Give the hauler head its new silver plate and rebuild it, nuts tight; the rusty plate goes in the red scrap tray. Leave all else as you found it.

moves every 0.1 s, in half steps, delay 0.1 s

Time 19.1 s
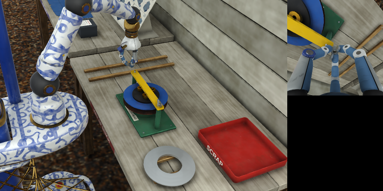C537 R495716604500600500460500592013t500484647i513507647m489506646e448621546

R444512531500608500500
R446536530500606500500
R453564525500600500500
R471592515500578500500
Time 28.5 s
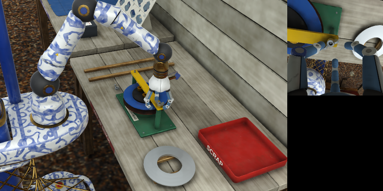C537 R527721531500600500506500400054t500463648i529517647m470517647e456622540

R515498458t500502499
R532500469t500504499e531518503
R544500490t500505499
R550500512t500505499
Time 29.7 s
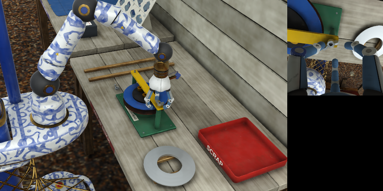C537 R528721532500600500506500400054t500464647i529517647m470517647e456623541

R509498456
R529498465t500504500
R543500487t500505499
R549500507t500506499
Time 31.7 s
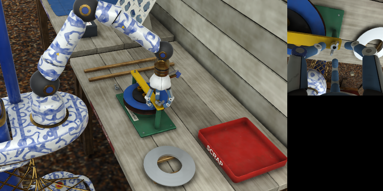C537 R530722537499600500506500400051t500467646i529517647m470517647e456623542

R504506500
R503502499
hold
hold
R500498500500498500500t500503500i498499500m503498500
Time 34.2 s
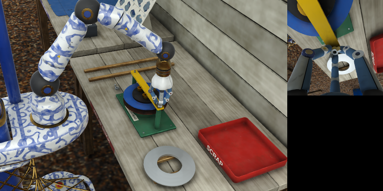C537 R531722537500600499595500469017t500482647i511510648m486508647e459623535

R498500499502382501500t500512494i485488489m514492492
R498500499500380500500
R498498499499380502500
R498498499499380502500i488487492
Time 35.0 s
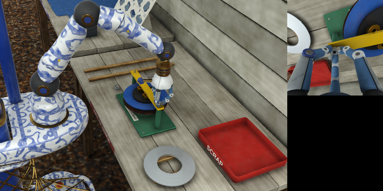C537 R531722537499600500525500597013t500484646i510509647m488507646e459622527

R499496497500382500500
R501496498500380500500
R500494500500388500500
R500496500500428500500
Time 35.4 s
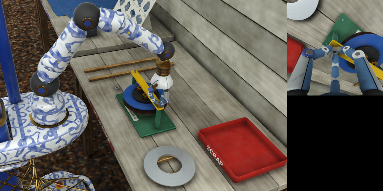C537 R531722537500600500442500582013t500484646i510509647m488507646e460622522

hold
R500500500t500510496i489490493m509494495
Rt500508496i491491494m507495496
R499496497500506500500
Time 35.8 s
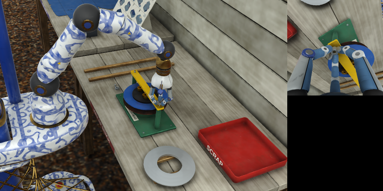C537 R531721537500600500419500559013t500484647i510509647m488507646e460623521

R496480480500534500500t500509496
R491466463500568500500i492492494
R488470446500588500500
R484488433500596500500t500511495i490491493m510495495
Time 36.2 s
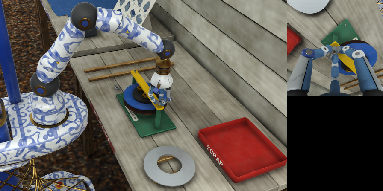C537 R530718533500600500437500577013t500483647i510509647m488507646e457621521

R484506429500600500500t500512494i488490492m511494494
R483522431500600500500t500513494
R487552441499590502500m511493494
R490580456499576502500t500512495
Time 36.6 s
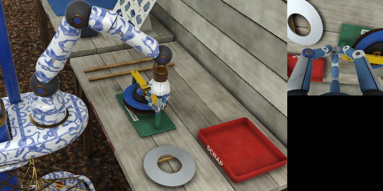C537 R526720517500600500512500599013t500483646i510509647m488507646e455620519

R494600475500556500500
R498608490498536499500
R501606498498524499500
R502596501500518500500e551540508
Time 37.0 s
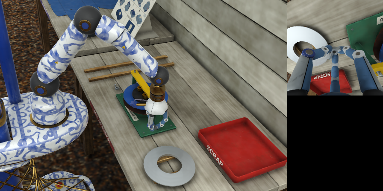C537 R525738513499600500545500589013t500483647i510509647m488507646e463624519

R499576502501514498500
R497560501499512497500
R498542499498510499500
R500530500500506500500
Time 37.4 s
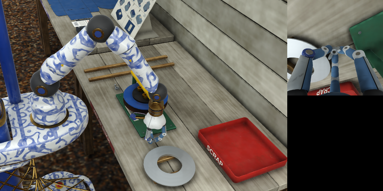C537 R525756513499600500555500583013t500483647i510509647m488507646e472632520

R500516500t500511495i490491494m509494495
R500506500t500509496i492492496m507495497
hold
Rm507495496
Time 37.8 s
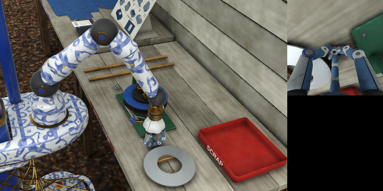C537 R525760513499600500558500582013t500483647i510509647m488507646e474634520

Rt500508496i494494496m506496496
Rt500503499i498498499m502499499
Rt500499500i501500500m499500500
Rt500499500i501501500m499501500
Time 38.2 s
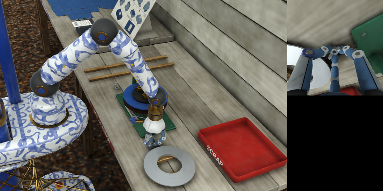C537 R525760513499600500558500582014t500483647i510509647m487507646e474634520

Rt500499500i502501500m498501500
Rt500498500i503501500m498502500
Rt500495499i507503500m495503500
Rt500488499i515507499m491506500
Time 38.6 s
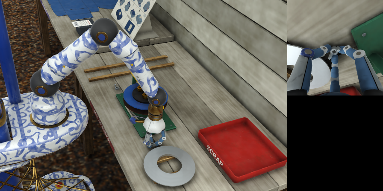C537 R525760513499600500558500582018t500481647i512510647m485508646e474634520

Rt500484500i521510499m487508501
Rt500489500m489507500
Rt500496500i507503500
Rm496502500
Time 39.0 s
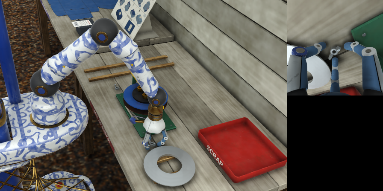C537 R525760513499600500558500582051t500465647i530518646m474515646e474634520

Ri498499500
hold
hold
R500456500t500494500i505502500m494503500
R500414500t500488500i510505500m490506500
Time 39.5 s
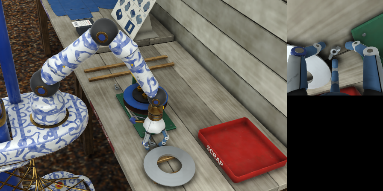C537 R525760513499600500558500582054t500465647i531518646m470517646e474634520

R497392501500504500500t500484500i514508500m486508500
R500392500500506500500t500483500i515509500m485509500
R502392501500508500500t500486500i513508500m487508500
R499392506499512502500
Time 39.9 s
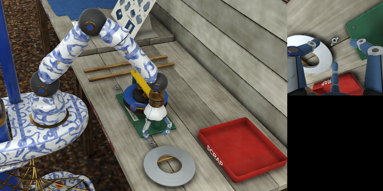C537 R525740513500600500559500580086t500448647i544525646m456525647e463625521

R496402529501516503500i504502500
R490418555501520503500
R485448581500524500500
R483476598500526500500
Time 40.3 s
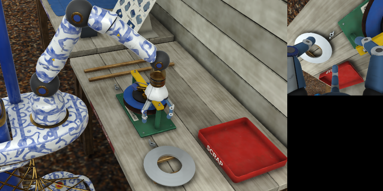C537 R524719519500600500568500573103t500440647i552530646m448530647e453619523

R482492606502524501500
R481498608502522501500
R481500608500524500500
R482500606500524500500
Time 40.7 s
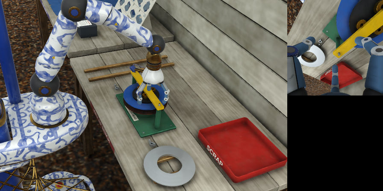C537 R520716540500600500580500560103t500440647i552530646m448530647e448617530

R483500600502522501500
R483500589502518501500
R488500569502514501500
R491500549502510501500
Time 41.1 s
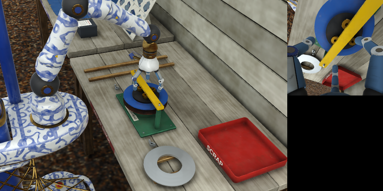C537 R516716563500600499589501545103t500440647i552530646m448530647e448618537

R495500526502506501500
hold
hold
hold
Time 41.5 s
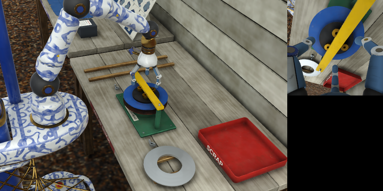C537 R515716568499600500591501542103t500440647i552530646m448530647e448619538

hold
R500530500
R503558499
R503558499
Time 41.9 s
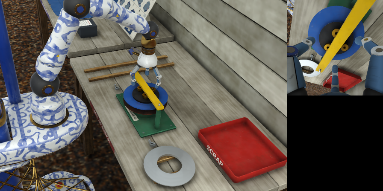C537 R515718568499600500591501542103t500440647i552530646m448530647e449619539

R500540500
R498520499
hold
hold
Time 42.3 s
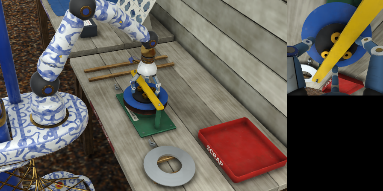C537 R516728568499600500591501542103t500440647i552530646m448530647e453621541

hold
hold
Rt500513500i490495500m509495500
Rt500534500i489494500m511494500
Rt500530503
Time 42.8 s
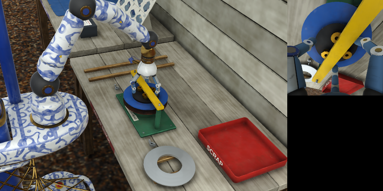C537 R516728568499600500591501542084t500455648i545527647m455527647e453621540

Rt500527501i491494500m509494500
Rt500521498i490492499m509493499
Ri490491499m509492499
Rt500511497i492491499m507492499
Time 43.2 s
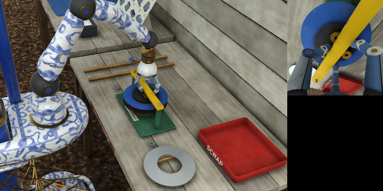C537 R516728568499600500591501542058t500481649i539524647m461524647e453621541

Rt500517494i495490499m504491499
Rt500523491i498489499m502490499
hold
Rt500508496i504498500m497498500
Rt500512494i506496500m495496500
R500498500t500516491i508493500m493493500
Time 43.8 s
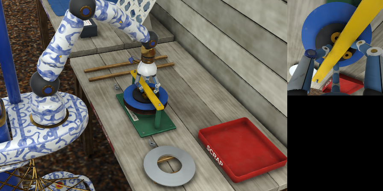C537 R516727568499600500591501542058t500483649i539526647m461527647e453621540

R500488500t500519488i508490499m492490499
R500476500t500522486i506486498m494486499
R500468500499500497500t500524486i502483498m496482499
R502464501
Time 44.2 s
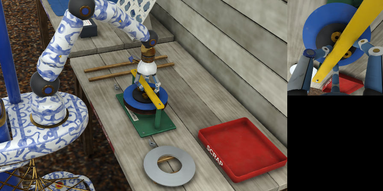C537 R515725568499600500591501542062t500485647i544527646m457527646e452621540

R500460500500500500500
R500460500
R500474500
R500490500
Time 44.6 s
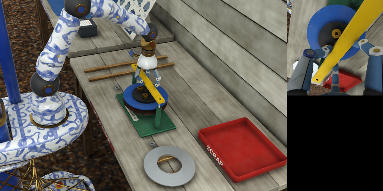C537 R516718568500600500591500542062t500485647i543527646m456527647e449619539

hold
hold
R491482529
R482468558
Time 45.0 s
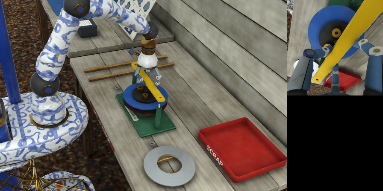C537 R515716568500600500591500542062t500485647i543527646m456526647e449619538

R474474580
R472490589
R473498593
R472498595
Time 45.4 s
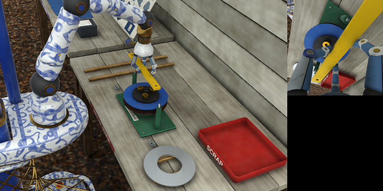C537 R510712585500600499591500542062t500485647i543527646m456526647e447619543

R470498594
R471498592
R473498593
R473498593
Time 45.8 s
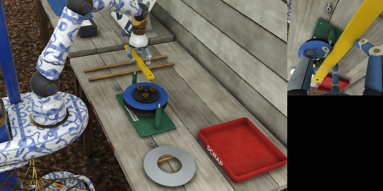C537 R504712605500600499591501542062t500485647i543527646m456526647e448622551

R471498592
R471498592
R470500594
R470500594
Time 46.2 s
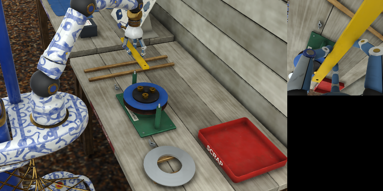C537 R497712628500600499591501542062t500485647i543527646m456526647e450630565

R471500592
R472504590t500505500i496495501m504496500
R476526581t500508500i494492501m507493499
R479548570t500512498i492489500m509491498
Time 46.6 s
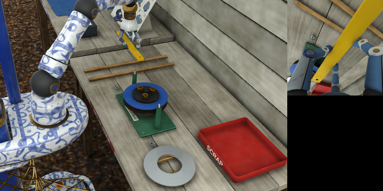C537 R491715647500600499591501542062t500483649i542527647m458526647e451641577

R488572545t500518494i490486499m510489497
R495588520t500522489i491485498m510487497
R498594504t500526484i491484497m508485498
R501594498
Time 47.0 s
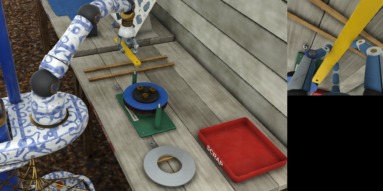C537 R489732653500600499591501542057t500484650i540525647m461526646e452650584

R501592498
R501586498t500508495i501497499m497495501
R501568498t500512493i502495498m496493501
R499552497t500515491i503493497m496490501
